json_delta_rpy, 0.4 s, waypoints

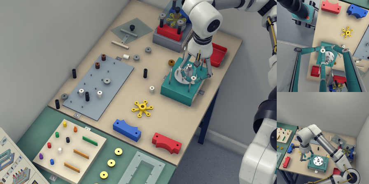R 374 -213 171, 0 1 -100, 98 -21 0, 12, tips 0 -12 198, 10 6 199, -11 7 198. Base. Camera 48 793 1439, 29 -53 -80, -85 -52 4

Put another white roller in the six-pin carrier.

{"arm": {"position": {"x": 83.4, "y": -63.2, "z": -20.9}, "rotation": {"roll": -0.2, "pitch": 0.3, "yaw": 10.3}, "grip": 0.00, "thumb": {"thumb_x": 0.0, "thumb_y": 12.5, "thumb_z": -5.0}, "index": {"index_x": -16.7, "index_y": -10.9, "index_z": -6.9}, "middle": {"middle_x": 16.7, "middle_y": -10.0, "middle_z": -7.3}}, "base": {"forward": -0.1, "left": 0.1, "turn_left": 0.0}}
